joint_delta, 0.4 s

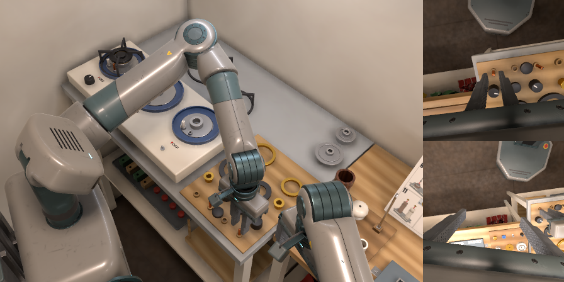R joints 124 54 -91 124 -59 100 -107, 431 -263 274, 0 0 -100, 0 100 0, 128. L joints 109 13 -107 119 -79 70 -63, 444 -14 66, -1 0 -100, -28 96 0, 25. Torso joints 647. Base. Camera 108 -522 1135, 28 58 -77, 90 -44 0

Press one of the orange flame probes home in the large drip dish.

R501500500500501501500500 L477493479502465484513500 B500500500
